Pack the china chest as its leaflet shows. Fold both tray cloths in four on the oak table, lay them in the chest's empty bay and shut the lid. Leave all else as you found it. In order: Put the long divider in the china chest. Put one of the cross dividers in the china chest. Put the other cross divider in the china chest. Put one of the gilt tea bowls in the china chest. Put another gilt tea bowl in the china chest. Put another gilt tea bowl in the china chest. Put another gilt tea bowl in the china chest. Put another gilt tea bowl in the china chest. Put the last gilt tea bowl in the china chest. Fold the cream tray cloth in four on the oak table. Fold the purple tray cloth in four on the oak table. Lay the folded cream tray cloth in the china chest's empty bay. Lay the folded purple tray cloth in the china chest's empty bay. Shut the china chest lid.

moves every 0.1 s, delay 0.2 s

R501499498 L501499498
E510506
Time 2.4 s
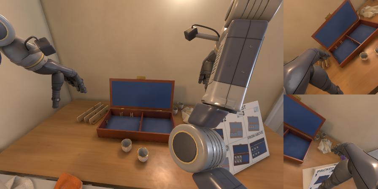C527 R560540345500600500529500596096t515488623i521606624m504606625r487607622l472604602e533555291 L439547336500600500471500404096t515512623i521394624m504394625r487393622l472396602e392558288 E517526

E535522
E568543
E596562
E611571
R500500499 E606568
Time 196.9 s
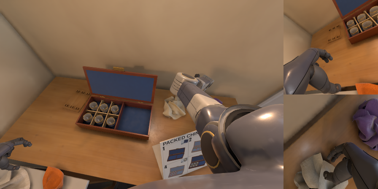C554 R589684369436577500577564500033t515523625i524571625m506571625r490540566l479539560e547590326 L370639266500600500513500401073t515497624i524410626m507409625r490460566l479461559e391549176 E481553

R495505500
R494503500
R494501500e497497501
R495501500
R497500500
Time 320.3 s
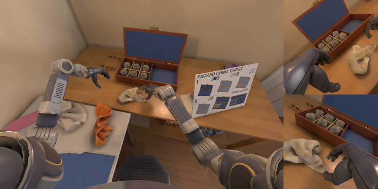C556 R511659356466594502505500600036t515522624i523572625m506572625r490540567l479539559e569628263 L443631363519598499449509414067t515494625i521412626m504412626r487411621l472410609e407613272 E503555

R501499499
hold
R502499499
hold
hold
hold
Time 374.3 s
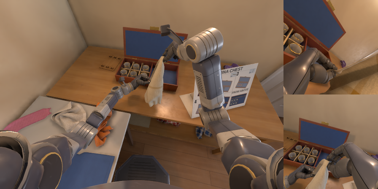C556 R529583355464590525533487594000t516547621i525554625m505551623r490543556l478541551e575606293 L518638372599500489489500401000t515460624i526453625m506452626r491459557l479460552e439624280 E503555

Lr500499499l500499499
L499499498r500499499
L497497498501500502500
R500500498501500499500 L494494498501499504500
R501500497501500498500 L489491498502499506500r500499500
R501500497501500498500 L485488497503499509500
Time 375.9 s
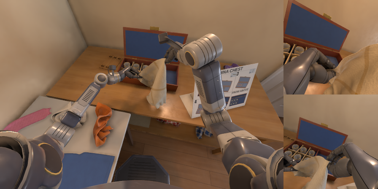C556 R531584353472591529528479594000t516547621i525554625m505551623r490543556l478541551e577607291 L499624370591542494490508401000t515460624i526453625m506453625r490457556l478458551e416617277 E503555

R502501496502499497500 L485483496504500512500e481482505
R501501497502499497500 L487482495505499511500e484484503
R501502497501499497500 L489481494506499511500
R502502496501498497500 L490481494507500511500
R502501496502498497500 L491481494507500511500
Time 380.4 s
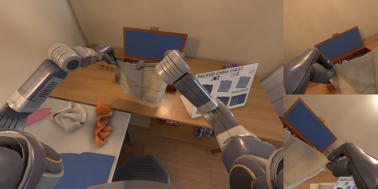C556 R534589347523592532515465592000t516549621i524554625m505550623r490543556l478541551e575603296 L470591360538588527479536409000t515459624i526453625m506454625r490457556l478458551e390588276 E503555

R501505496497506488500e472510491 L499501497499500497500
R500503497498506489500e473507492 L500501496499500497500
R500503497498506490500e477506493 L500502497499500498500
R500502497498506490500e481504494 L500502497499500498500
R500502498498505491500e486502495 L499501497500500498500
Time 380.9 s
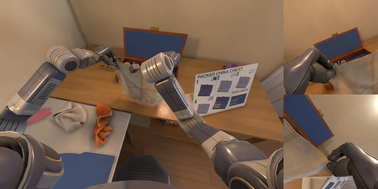C556 R534591346542588524518467593000t516549621i524555626m506550623r490543556l478541551e553614289 L470592359543587525481535408000t515459624i526453625m506454625r490457556l478458551e390591274 E503555

R500501498499503494500 L500500498500500498500
R501500498500501497500 L501500498
hold
hold
R501500499500500500500 L501499499
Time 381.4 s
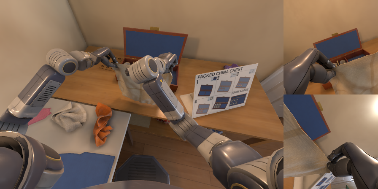C556 R535592345555582518520467592000t517549621i524555626m506550623r490543556l478541551e547615287 L469593358546586524482535408000t515459624i526453625m506455625r490457556l478458551e390593272 E503555

hold
hold
hold
hold
hold
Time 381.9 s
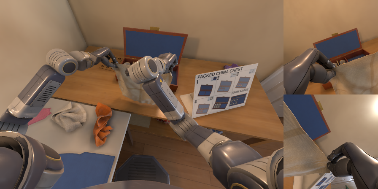C556 R535592345555582518520467592000t516549621i524555626m506550623r490543556l478541551e547615287 L469593358545586524482535408000t515459624i526453625m506455625r490457556l478458551e390593272 E503555

hold
hold
hold
hold
hold
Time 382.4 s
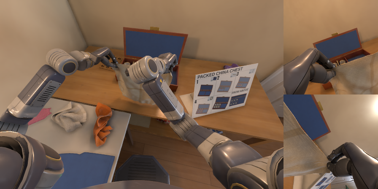C556 R535592345555582518520467592000t516549621i524555626m506550623r490543556l478541551e547615287 L469593358545586524482535408000t515459624i526453625m506455625r490457556l478458551e390593272 E503555

B498500500
B488500500
B473500500
B459500500
B451500500
B451500500
R501500500 B458500500
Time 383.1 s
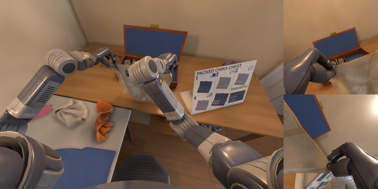C556 R535592344555582517520467592000t516549621i524555626m506550623r490543556l478541551e547615284 L469593356545586524482535408000t515459624i526453625m506455625r490457556l478458551e390592269 E503555

B471500500
B488500499
hold
hold
hold
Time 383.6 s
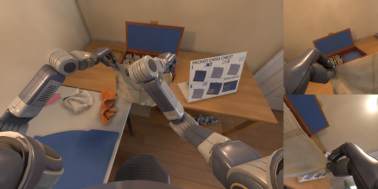C555 R535592346555582518520466592000t516549621i524555626m506550623r490543556l478541551e547616290 L469592359545586525482536408000t515459624i526453625m506455625r490457556l478458551e390593275 E503555

hold
hold
hold
hold
hold
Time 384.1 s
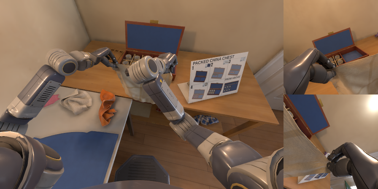C556 R534592345555582518520466592000t516549621i524555626m506550623r490543556l478541551e547615287 L469593358545586524482535408000t515459624i526453625m506455625r490457556l478458551e390593272 E503555

hold
hold
hold
hold
hold
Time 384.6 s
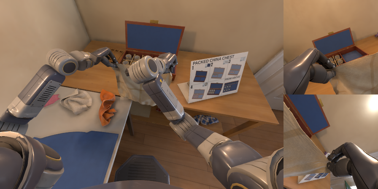C556 R535592345555582518520467592000t516549621i524555626m506550623r490543556l478541551e547615287 L469593358545586524482535408000t515459624i526453625m506455625r490457556l478458551e390593272 E503555

hold
R501501498500499501500 L501501499
R501503497e498505493 L501503498
R502505497501498503500e497509489 L502506496500500501500
R502507496502496504500e500511486 L502509495501500502500
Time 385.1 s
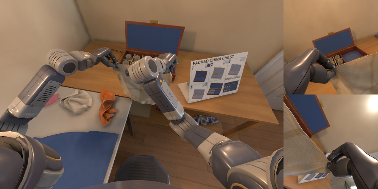C556 R534592345554582518520467592000t516549621i524555626m506550623r490543556l478541551e547616287 L469593358545586524482535408000t515459624i526453625m506455625r490457556l478458551e390593272 E503555

R502509495502495505500 L502512495
R502511494502495506500 L502513495500500502500
R502512494502495506500 L502513495500500502500
R502511494502494506500 L502513495501499502500
R502511494501494506500 L502514495501499502500
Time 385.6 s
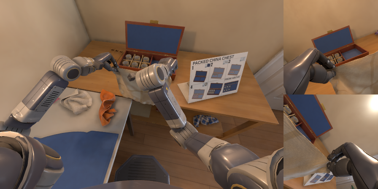C556 R534597344546585524516466593000t516549621i524555625m506550623r490543556l478541551e548621279 L470599356543587525481535408000t515459624i526453625m506455625r490457556l478458551e391596269 E503555

R503511495501495506500 L502514495500500502500
R503511498502496506500m499491495 L502513498500500502500
R503511501502496505500 L503511501500500502500
R503510505501497505500 L503510505500500502500
R504508509500499505500 L504509509500500502500e502498509
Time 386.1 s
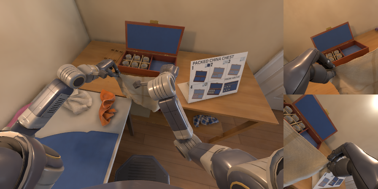C556 R535604342534589530510464593000t516549621i524554625m506550623r490543556l478541551e552627269 L470607355540588526481535408000t515459624i526453625m506455625r490457556l478458551e393601266 E503555

R504508512500500505500t502519490i497485494 L504508512500500502500
R504508514500500504500 L503508514500501502500
R505508514500500504500 L503508514500501502500
R504507513500500504500 L504507514500500502500
R504508513500500504500 L504508513500500502500
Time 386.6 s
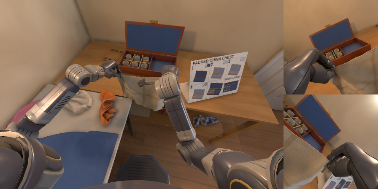C556 R536609348525592531511465593000t517548622i526554625m507550624r490543556l478541551e554629266 L472612360537590525479534408000t515459624i526453625m506455625r490457556l478458551e395601270 E503555

R504509513500500504500 L504508513499500502500
R504510512499500503500 L504509512499500502500
R504510512498501503500 L504510511499500502500
R504511511498501502500 L503511511498501502500
R503511511498500502500 L503511512498501502500e504493513
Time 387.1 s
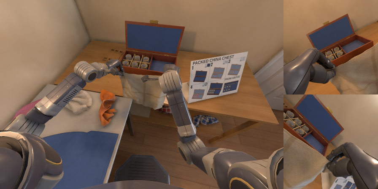C556 R537615356519594530514467594000t517549621i527553625m507550624r490543556l478541551e555628267 L473618368534591523477532408000t515459624i526453625m506455625r490457556l478458551e397600277 E503555

R503511511498500502500 L503511511499500502500
R504511511499500502500 L503511511499500502500
R504512511499500502500 L503512511498501502500
R503512511498500503500 L504511511498501502500
R503511511498500503500 L503511511498500502500
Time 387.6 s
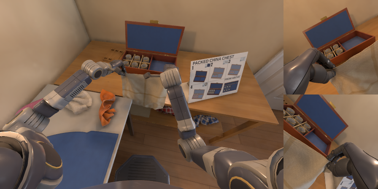C556 R539621362515595526516472595000t517549621i527553625m507550624r490543556l478541551e555628268 L474625375530593520475528407000t515459624i526453625m506454625r490457556l478458551e400598283 E503555

R504511511498501502500 L503511511498500501500
R504511511498501502500 L503511511499501501500
R503511511498500502500 L503511511499501502500
R503511511498500502500 L503511511498500502500
R503511511499500502500 L503511511498500502500
